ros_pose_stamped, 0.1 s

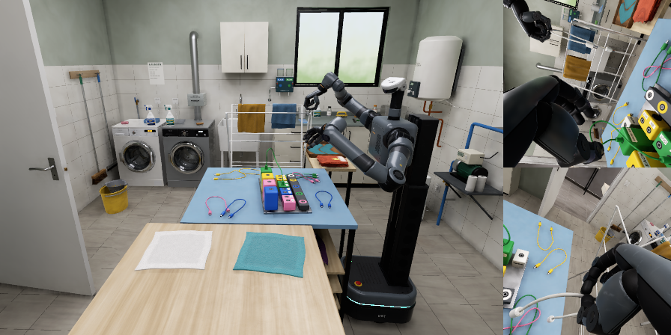R 505 -167 444, 2 5 -100, 96 -28 0, 0, tips 18 36 108, 24 51 110, 6 45 63, -14 43 56. L 535 202 321, 63 -20 -75, 0 97 -26, 37, tips 17 -20 124, 26 -73 125, 6 -73 125, -15 -73 121. Base. Camera 691 1742 736, 9 -94 -34, -100 -10 0
right_pose: {position: {x: 0.5046, y: -0.1672, z: 0.4436}, orientation: {x: -0.799, y: -0.600, z: -0.022, w: 0.016}}
right_gripper: {position: 0.0000}
right_thumb: {thumb_x: 0.0178, thumb_y: 0.0364, thumb_z: 0.1083}
right_index: {index_x: 0.0243, index_y: 0.0510, index_z: 0.1098}
right_middle: {middle_x: 0.0056, middle_y: 0.0451, middle_z: 0.0627}
right_ring: {ring_x: -0.0135, ring_y: 0.0426, ring_z: 0.0562}
left_pose: {position: {x: 0.5348, y: 0.2019, z: 0.3205}, orientation: {x: -0.046, y: 0.935, z: -0.123, w: 0.330}}
left_gripper: {position: 0.0367}
left_thumb: {thumb_x: 0.0170, thumb_y: -0.0199, thumb_z: 0.1238}
left_index: {index_x: 0.0259, index_y: -0.0733, index_z: 0.1248}
left_middle: {middle_x: 0.0056, middle_y: -0.0729, middle_z: 0.1247}
left_ring: {ring_x: -0.0149, ring_y: -0.0731, ring_z: 0.1208}
base: {forward: 0.0000, left: 0.0000, turn_left: 0.000}

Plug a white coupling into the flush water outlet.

right_pose: {position: {x: 0.5052, y: -0.1673, z: 0.4434}, orientation: {x: -0.799, y: -0.600, z: -0.021, w: 0.016}}
right_thumb: {thumb_x: 0.0179, thumb_y: 0.0446, thumb_z: 0.1041}
right_index: {index_x: 0.0233, index_y: 0.0430, index_z: 0.1047}
right_ring: {ring_x: -0.0134, ring_y: 0.0425, ring_z: 0.0563}
left_pose: {position: {x: 0.5354, y: 0.2018, z: 0.3203}, orientation: {x: -0.046, y: 0.935, z: -0.123, w: 0.330}}
left_gripper: {position: 0.0366}
left_thumb: {thumb_x: 0.0170, thumb_y: -0.0194, thumb_z: 0.1236}
left_index: {index_x: 0.0256, index_y: -0.0733, index_z: 0.1248}
left_middle: {middle_x: 0.0056, middle_y: -0.0728, middle_z: 0.1248}
left_ring: {ring_x: -0.0147, ring_y: -0.0732, ring_z: 0.1207}
base: {forward: -0.0003, left: 0.0000, turn_left: -0.005}
